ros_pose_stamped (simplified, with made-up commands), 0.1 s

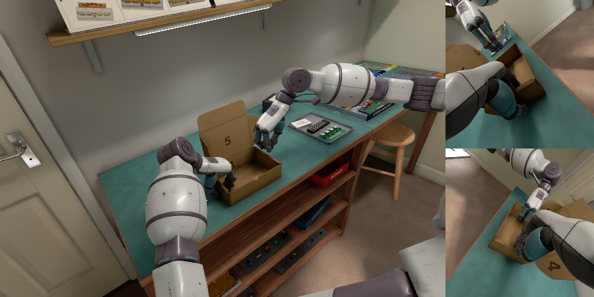R 714 -22 910, 10 1 -99, 6 100 1, 0, tips 21 48 153, 30 63 154, 6 63 154. L 723 199 827, 10 -4 -99, 0 100 -5, 32, tips 21 -31 153, 30 -83 155, 6 -85 154. Base. Camera 159 499 1431, 72 -42 -56, -57 -82 -11
right_pose: {position: {x: 0.7141, y: -0.0217, z: 0.9097}, orientation: {x: 0.030, y: 0.998, z: 0.004, w: 0.051}}
right_gripper: {position: 0.0000}
right_thumb: {thumb_x: 0.0208, thumb_y: 0.0484, thumb_z: 0.1528}
right_index: {index_x: 0.0303, index_y: 0.0634, index_z: 0.1543}
right_middle: {middle_x: 0.0060, middle_y: 0.0628, middle_z: 0.1536}
left_pose: {position: {x: 0.7234, y: 0.1994, z: 0.8270}, orientation: {x: -0.002, y: 0.998, z: -0.022, w: 0.050}}
left_gripper: {position: 0.0322}
left_thumb: {thumb_x: 0.0213, thumb_y: -0.0314, thumb_z: 0.1528}
left_index: {index_x: 0.0299, index_y: -0.0834, index_z: 0.1548}
left_middle: {middle_x: 0.0056, middle_y: -0.0846, middle_z: 0.1544}
base: {forward: 0.0000, left: 0.0000, turn_left: 0.000}

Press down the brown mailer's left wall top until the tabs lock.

right_pose: {position: {x: 0.7139, y: -0.0217, z: 0.9095}, orientation: {x: 0.034, y: 0.998, z: 0.002, w: 0.049}}
right_gripper: {position: 0.0002}
right_thumb: {thumb_x: 0.0217, thumb_y: 0.0494, thumb_z: 0.1521}
right_index: {index_x: 0.0299, index_y: 0.0621, index_z: 0.1540}
right_middle: {middle_x: 0.0060, middle_y: 0.0628, middle_z: 0.1537}
left_pose: {position: {x: 0.7232, y: 0.1996, z: 0.8267}, orientation: {x: -0.002, y: 0.998, z: -0.022, w: 0.050}}
left_gripper: {position: 0.0321}
left_thumb: {thumb_x: 0.0215, thumb_y: -0.0315, thumb_z: 0.1528}
left_index: {index_x: 0.0299, index_y: -0.0834, index_z: 0.1539}
left_middle: {middle_x: 0.0055, middle_y: -0.0845, middle_z: 0.1545}
